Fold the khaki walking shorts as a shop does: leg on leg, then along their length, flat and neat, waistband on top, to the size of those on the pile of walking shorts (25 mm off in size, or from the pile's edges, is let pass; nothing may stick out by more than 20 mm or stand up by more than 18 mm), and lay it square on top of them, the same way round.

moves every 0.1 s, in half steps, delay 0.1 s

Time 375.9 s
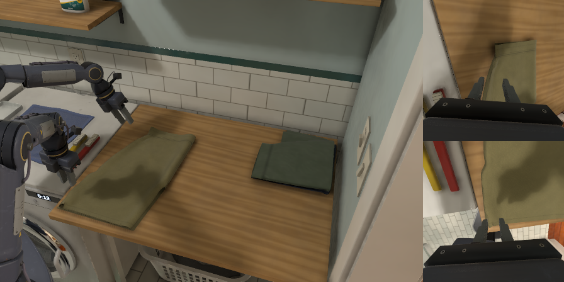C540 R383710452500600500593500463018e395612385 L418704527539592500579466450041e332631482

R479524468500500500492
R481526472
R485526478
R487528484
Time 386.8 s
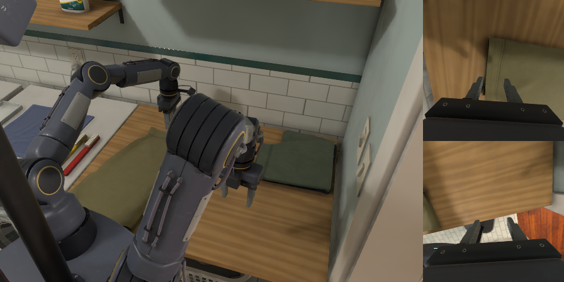C540 R516682410499600500589501455060e497577349 L458713534498600492471492405047e409632481

R504500495
hold
L498498499
hold
L498504499
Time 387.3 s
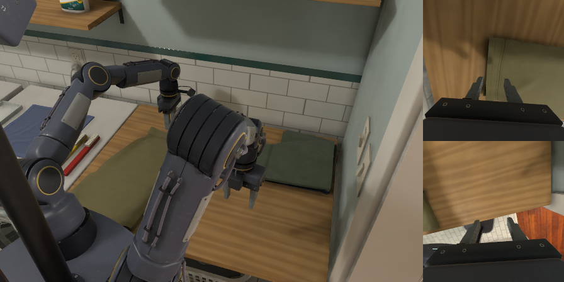C540 R517682409500600500589500454060e497577349 L458713534497600492470491405047e410633482

L500508497
L498512499
L498516499
L498518499
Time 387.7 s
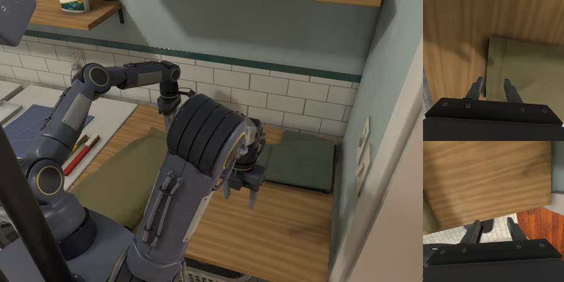C540 R517682409500600500589500454060e497577349 L458715534497600492470491405047e410634482

L500520497
L498520499
L497522498
L497522498
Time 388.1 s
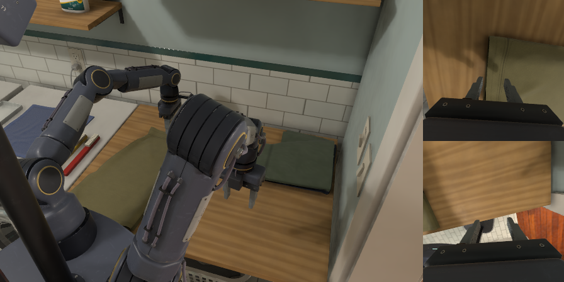C540 R517682409500600500589500454060e497577349 L458720534497600492470491405047e410636482

L498524499
L498522499
L498520499
L498518499
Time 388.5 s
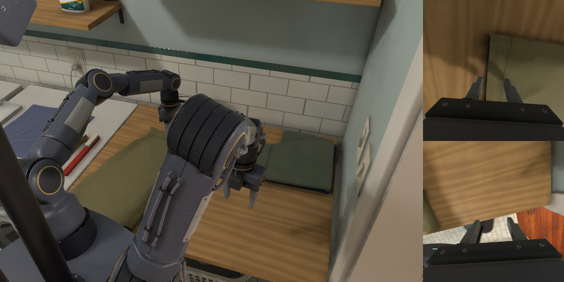C540 R517682409500600500589500454060e497577349 L457725534497600492470491405047e411639483

L498516499
L498514499
L498510499
L500506497
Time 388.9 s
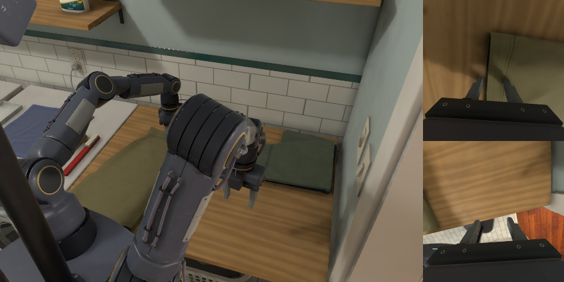C540 R517682409500600500589500454060e497577349 L457728534497600492470491405047e411641483

hold
hold
L500502497500500500496
hold
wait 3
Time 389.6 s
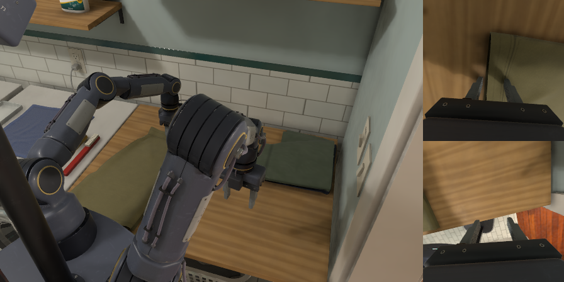C540 R517682409500600500589500454060e497577349 L457729534497600491470491405047e411642483

L498502499
L498502496501500498494e493506505
hold
L498502493500500500495
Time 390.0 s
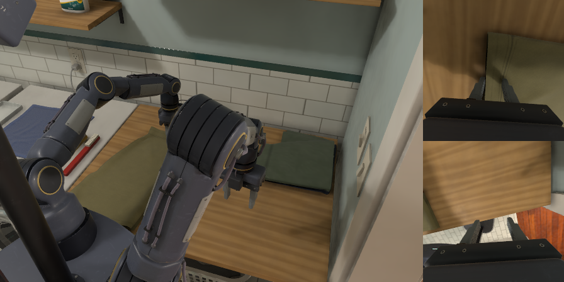C540 R517682409500600500589500454060e497577349 L457728534498600491470491405038e411642483

L496502492
L497504490502500501495
L497502490
L497502490500500500494
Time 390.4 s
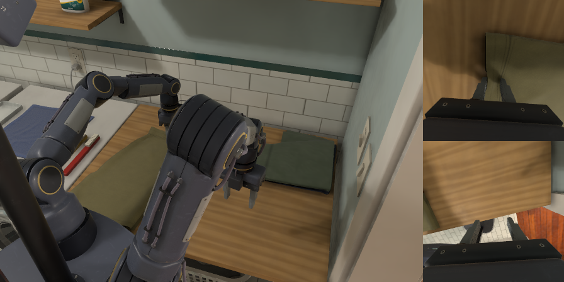C540 R517682409500600500589500454060e497577349 L457728533497600492471491405029e410641484

L497504490
L496504492500500500495
L497504490
L497504490500500500494
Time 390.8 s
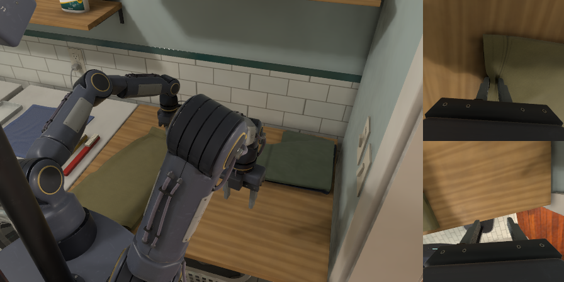C540 R517682409500600500589500454060e497577349 L457728532497600492470491405019e409640483

L496504489
L496504492500500500495
L497504490
L496504489500500500495
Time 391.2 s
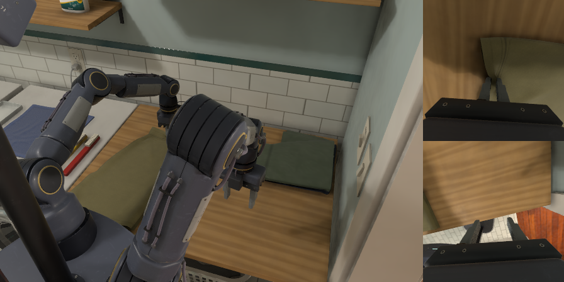C540 R517682409500600500589500454060e497577349 L456728531497600492471492405012e408639483

L496504489
hold
L498504493
hold
L498504493
hold
